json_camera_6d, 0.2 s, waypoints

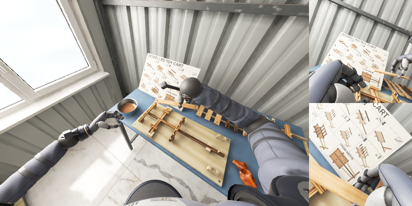R 146 4 578, 0 68 73, 31 -69 65, 27, tips 15 25 124, 24 67 125, 7 68 125, -10 43 56, -22 42 51. L -174 93 524, 95 19 26, -9 93 -36, 20, tips 15 -29 124, 21 -64 126, 4 -64 125, -12 -65 122, -28 -67 110. Base. Camera 579, 0 -69 -73
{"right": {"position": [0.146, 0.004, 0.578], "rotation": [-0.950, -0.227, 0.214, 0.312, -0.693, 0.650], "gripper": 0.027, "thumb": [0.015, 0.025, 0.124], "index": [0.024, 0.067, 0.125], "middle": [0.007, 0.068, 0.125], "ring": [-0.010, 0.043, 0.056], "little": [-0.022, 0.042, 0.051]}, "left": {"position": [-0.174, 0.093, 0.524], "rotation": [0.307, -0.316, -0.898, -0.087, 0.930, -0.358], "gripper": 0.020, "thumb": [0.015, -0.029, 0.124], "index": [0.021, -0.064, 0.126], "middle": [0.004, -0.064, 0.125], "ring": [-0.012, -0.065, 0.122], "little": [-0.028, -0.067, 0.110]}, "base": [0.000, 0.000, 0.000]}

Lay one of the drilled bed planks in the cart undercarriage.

{"right": {"position": [0.118, 0.029, 0.602], "rotation": [-0.894, -0.325, 0.310, 0.449, -0.647, 0.617], "gripper": 0.013, "thumb": [0.016, 0.037, 0.122], "index": [0.023, 0.061, 0.124], "middle": [0.006, 0.064, 0.123], "ring": [-0.011, 0.042, 0.057], "little": [-0.021, 0.041, 0.052]}, "left": {"position": [-0.174, 0.093, 0.524], "rotation": [0.307, -0.316, -0.898, -0.087, 0.930, -0.357], "gripper": 0.020, "thumb": [0.015, -0.029, 0.125], "index": [0.021, -0.064, 0.126], "middle": [0.004, -0.064, 0.126], "ring": [-0.012, -0.065, 0.122], "little": [-0.028, -0.067, 0.110]}, "base": [0.000, 0.000, 0.000]}
